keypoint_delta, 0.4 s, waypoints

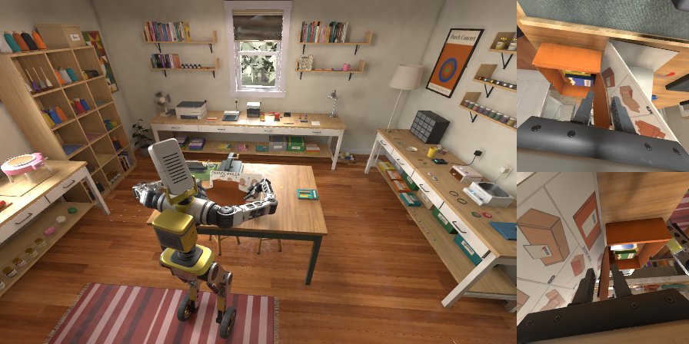R -91 1082 1251, -70 71 12, -5 12 -99, 29. L -402 1082 1285, 71 70 0, 12 -12 99, 32. Base. Camera 1234, 0 56 83, 100 0 0

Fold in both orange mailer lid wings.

R496503499498505455502495513 L504502497494506453502496517 B500500500
